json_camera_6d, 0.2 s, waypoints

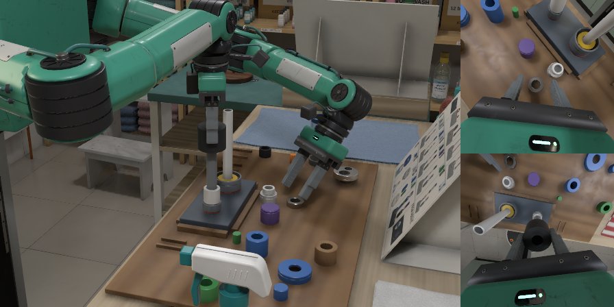R -35 -42 1180, 0 92 39, 7 39 -92, 51. L 137 69 1297, -52 85 8, -44 -35 83, 56. Base. Camera 619, 1 -92 -39
{"right": {"position": [-0.035, -0.042, 1.180], "rotation": [0.998, -0.021, 0.062, 0.065, 0.389, -0.919], "gripper": 0.051}, "left": {"position": [0.137, 0.069, 1.297], "rotation": [-0.733, -0.391, -0.557, -0.444, -0.346, 0.827], "gripper": 0.056}, "base": [0.000, 0.000, 0.000]}

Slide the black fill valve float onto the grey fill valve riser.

{"right": {"position": [-0.036, -0.024, 1.187], "rotation": [0.998, -0.021, 0.062, 0.065, 0.389, -0.919], "gripper": 0.042}, "left": {"position": [0.137, 0.082, 1.303], "rotation": [-0.730, -0.395, -0.558, -0.437, -0.359, 0.825], "gripper": 0.053}, "base": [0.000, 0.000, 0.000]}
